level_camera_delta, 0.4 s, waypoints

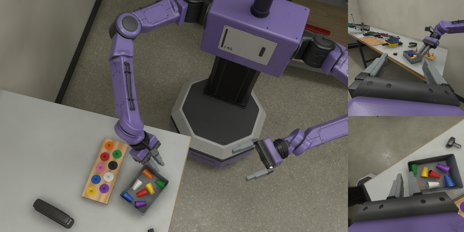R 48 1439 481, 48 81 -34, -60 1 -80, 18. L 328 1355 465, -92 7 -38, -37 5 93, 94. Camera 1530, 7 90 42, 100 -7 0

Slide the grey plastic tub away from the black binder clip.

R504509486499500502500 L499500501500500500500
